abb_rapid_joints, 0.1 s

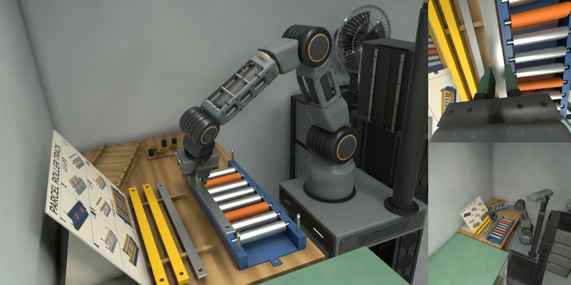R joints -9 14 105 -24 66 -70, 478 -5 129, 0 -38 -93, -100 0 0, 21. Torso joints 398. Base. Camera 691 813 616, -28 -86 -42, -94 34 -8
MoveAbsJ [-8.9,14.2,105.2,-23.9,66.1,-70.4], vmax, fine, tool0;
g_MoveTo 21.0;
Set_torso [398.1];
Set_base [0.0,0.0,0.0];

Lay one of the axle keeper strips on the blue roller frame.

MoveAbsJ [-10.1,3.9,113.3,-23.4,68.8,-70.3], vmax, fine, tool0;
g_MoveTo 0.0;
